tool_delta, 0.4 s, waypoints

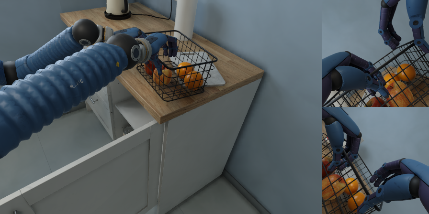R 29 375 658, 40 82 42, 36 -56 75, 56, tips 15 6 144, 23 77 142, 6 76 142, -10 77 137. L -24 413 753, 64 77 4, -72 62 -31, 4, tips 15 -27 144, 22 -47 142, 6 -44 140, -10 -42 137. Camera 940, 4 66 75, 100 -5 0

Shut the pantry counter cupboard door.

R503452441503505492501t500501500i500500500m500500500r500500500 L489484503500504503496t504463495i497516491m500504497r500501499
